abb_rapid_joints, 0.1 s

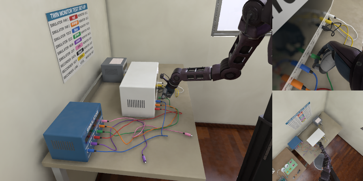R joints -17 20 44 75 19 -54 89, 231 -545 41, 57 13 -81, -45 -78 -43, 1, tips 15 29 90, 15 48 92, 5 38 52, -8 37 47, -18 35 43. Torso joints 889. Base. Camera 716 309 666, -31 -81 -49, -93 37 -4
MoveAbsJ [-17.0,20.4,44.2,75.0,18.7,-54.5,89.1], vmax, fine, tool0;
g_MoveTo 0.9;
Set_thumb [14.9,29.4,89.6];
Set_index [15.3,48.1,91.6];
Set_middle [5.5,37.7,52.1];
Set_ring [-8.4,36.7,47.2];
Set_little [-18.3,35.5,42.6];
Set_torso [888.8];
Set_base [0.0,0.0,0.0];

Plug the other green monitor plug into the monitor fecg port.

MoveAbsJ [-18.2,19.6,44.6,76.4,19.0,-54.6,89.0], vmax, fine, tool0;
g_MoveTo 0.0;
Set_thumb [16.4,39.9,84.6];
Set_index [17.8,37.1,85.1];
Set_middle [5.5,37.8,52.9];
Set_ring [-8.7,36.1,46.6];
Set_little [-18.0,34.7,42.7];
Set_base [-0.1,0.0,0.0];
